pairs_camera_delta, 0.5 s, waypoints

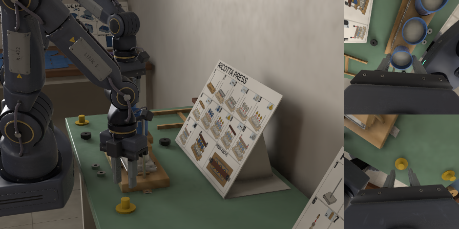R -114 160 1282, 1 95 32, 83 17 -53, 35. L -135 -43 1559, 0 95 32, -81 19 -56, 57. Base. Camera 645, 0 -95 -32

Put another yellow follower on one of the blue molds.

R: position x=+0 y=+39 z=+13 | L: position x=+1 y=+17 z=+6 rotation rx=+0.0 ry=+0.0 rz=-0.1 grip=-6 | base forward=+0 left=+0 turn_left=+0.0
